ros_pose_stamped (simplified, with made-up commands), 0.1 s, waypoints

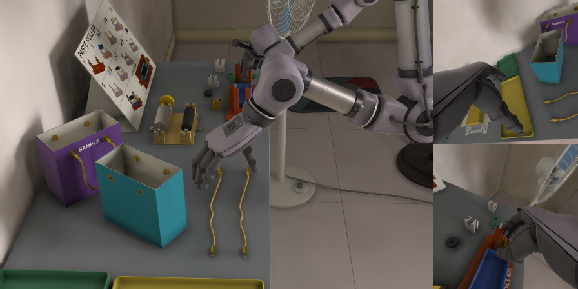R 180 -461 68, 28 -10 -96, -29 -96 2, 30, tips 15 24 124, 22 69 125, 5 69 125, -11 40 65, -27 38 59. L 400 321 287, 0 0 -100, -100 0 0, 96, tips 15 12 123, 26 -105 124, 5 -106 125, -16 -106 122, -40 -102 103. Base. Camera 591 1289 1041, -14 -81 -57, -98 20 -3
right_pose: {position: {x: 0.1795, y: -0.4610, z: 0.0680}, orientation: {x: 0.978, y: -0.144, z: 0.146, w: 0.030}}
right_gripper: {position: 0.0297}
right_thumb: {thumb_x: 0.0149, thumb_y: 0.0244, thumb_z: 0.1243}
right_index: {index_x: 0.0224, index_y: 0.0688, index_z: 0.1250}
right_middle: {middle_x: 0.0050, middle_y: 0.0692, middle_z: 0.1248}
right_ring: {ring_x: -0.0113, ring_y: 0.0397, ring_z: 0.0655}
right_little: {little_x: -0.0270, little_y: 0.0376, little_z: 0.0593}
left_pose: {position: {x: 0.4002, y: 0.3207, z: 0.2869}, orientation: {x: 0.708, y: -0.706, z: 0.000, w: 0.001}}
left_gripper: {position: 0.0960}
left_thumb: {thumb_x: 0.0150, thumb_y: 0.0120, thumb_z: 0.1231}
left_index: {index_x: 0.0259, index_y: -0.1054, index_z: 0.1244}
left_middle: {middle_x: 0.0050, middle_y: -0.1062, middle_z: 0.1253}
left_ring: {ring_x: -0.0161, ring_y: -0.1063, ring_z: 0.1217}
left_little: {little_x: -0.0397, little_y: -0.1020, little_z: 0.1032}
base: {forward: 0.0000, left: 0.0000, turn_left: 0.000}

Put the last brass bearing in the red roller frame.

right_pose: {position: {x: 0.1796, y: -0.4612, z: 0.0843}, orientation: {x: 0.978, y: -0.144, z: 0.149, w: 0.027}}
right_gripper: {position: 0.0308}
right_thumb: {thumb_x: 0.0150, thumb_y: 0.0237, thumb_z: 0.1243}
right_index: {index_x: 0.0228, index_y: 0.0684, index_z: 0.1258}
right_middle: {middle_x: 0.0050, middle_y: 0.0698, middle_z: 0.1248}
right_ring: {ring_x: -0.0115, ring_y: 0.0396, ring_z: 0.0656}
right_little: {little_x: -0.0273, little_y: 0.0375, little_z: 0.0594}
left_pose: {position: {x: 0.4000, y: 0.3204, z: 0.2873}, orientation: {x: 0.707, y: -0.707, z: 0.000, w: 0.000}}
base: {forward: -0.0002, left: -0.0003, turn_left: 0.000}
